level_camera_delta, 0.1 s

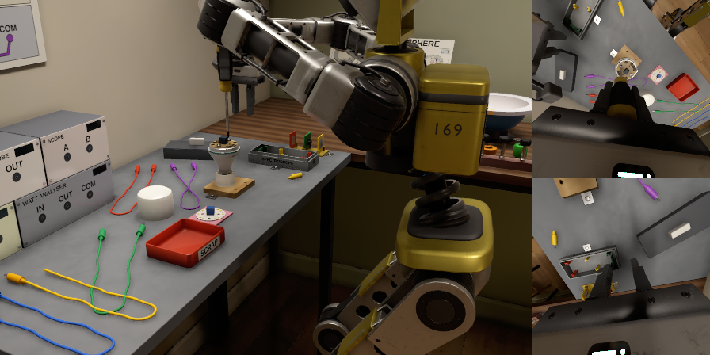R -66 351 1402, 0 100 0, -89 0 45, 34. L -94 221 1229, 1 100 0, 0 0 -100, 31. Base. Camera 496, 0 36 93, 100 1 0

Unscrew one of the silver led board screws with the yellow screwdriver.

R500500500 L501503500500536500469 B500500500
